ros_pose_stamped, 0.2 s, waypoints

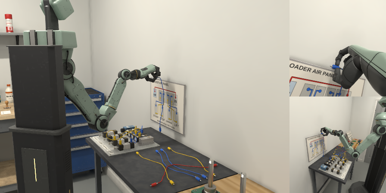R 670 -386 415, 64 -51 -58, 22 -60 77, 0, tips 23 42 129, 31 66 131, 8 54 76, -14 52 67. Base. Camera -1187 -768 651, 95 24 -19, 25 -97 0
pose: {position: {x: 0.6699, y: -0.3859, z: 0.4146}, orientation: {x: 0.855, y: 0.247, z: 0.265, w: 0.372}}
gripper: {position: 0.0000}
thumb: {thumb_x: 0.0227, thumb_y: 0.0415, thumb_z: 0.1290}
index: {index_x: 0.0311, index_y: 0.0659, index_z: 0.1305}
middle: {middle_x: 0.0082, middle_y: 0.0541, middle_z: 0.0757}
ring: {ring_x: -0.0136, ring_y: 0.0522, ring_z: 0.0668}
base: {forward: 0.0000, left: 0.0000, turn_left: 0.000}

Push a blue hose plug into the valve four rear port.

pose: {position: {x: 0.7157, y: -0.3412, z: 0.4124}, orientation: {x: 0.838, y: 0.300, z: 0.290, w: 0.351}}
thumb: {thumb_x: 0.0284, thumb_y: 0.0576, thumb_z: 0.1200}
index: {index_x: 0.0281, index_y: 0.0518, index_z: 0.1215}
middle: {middle_x: 0.0083, middle_y: 0.0534, middle_z: 0.0764}
ring: {ring_x: -0.0136, ring_y: 0.0523, ring_z: 0.0667}
base: {forward: 0.0001, left: 0.0000, turn_left: 0.000}
